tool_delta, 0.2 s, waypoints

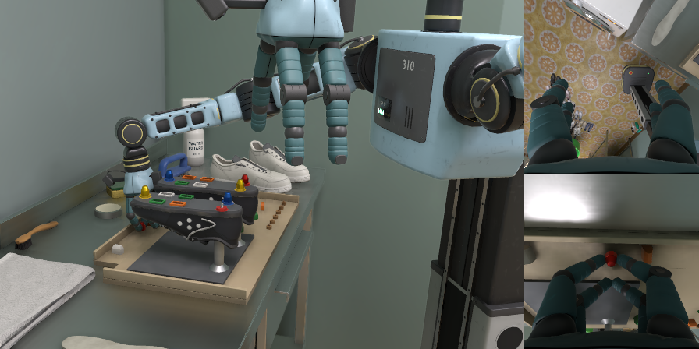R -252 475 1171, 17 99 -3, 20 0 98, 13, tips 19 -15 130, 19 14 130, -19 8 128, -19 -7 128. L 33 101 485, 0 100 0, -23 0 97, 112, tips 19 66 131, 19 -66 131, -19 -66 131, -19 66 131. Base. Camera 1413, 1 28 96, 100 -3 0

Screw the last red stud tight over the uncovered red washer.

R525490452491507435487t500509498i500487495m500495498r500505498 L500500500500500500500 B500500500
